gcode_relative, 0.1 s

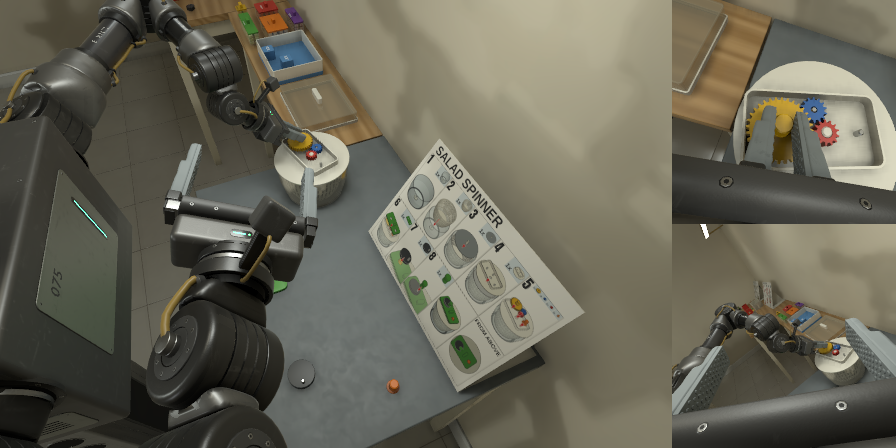R 388 -53 519, 27 96 -7, 91 -28 -31, 110. L 513 403 158, 72 13 -68, 17 -98 0, 17. Camera 395 -358 818, 16 56 -81, 96 -29 -2

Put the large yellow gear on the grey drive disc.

T2 G91 G1 X0.1 Y0.1 Z-3.3 A0.0 B0.0 C0.0 S0.1
